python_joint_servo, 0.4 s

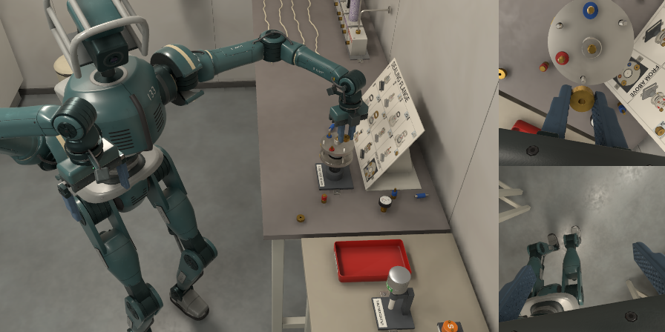R joints -16 139 42 91 -42 101 -148, 388 -278 543, 0 0 -100, 0 -100 0, 110. L joints 87 75 -90 76 -90 87 155, 451 537 224, 0 -1 -100, 44 90 0, 25. Torso joints 434. Base. Camera 1142 -597 1337, -51 51 -69, 73 69 -3
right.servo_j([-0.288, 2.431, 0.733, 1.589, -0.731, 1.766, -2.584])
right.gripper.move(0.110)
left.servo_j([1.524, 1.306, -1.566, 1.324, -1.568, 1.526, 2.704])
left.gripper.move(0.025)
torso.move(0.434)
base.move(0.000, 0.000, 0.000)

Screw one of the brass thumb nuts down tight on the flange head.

right.servo_j([-0.287, 2.430, 0.733, 1.590, -0.731, 1.766, -2.584])
left.servo_j([1.476, 1.299, -1.580, 1.319, -1.578, 1.463, 2.705])
left.gripper.move(0.001)
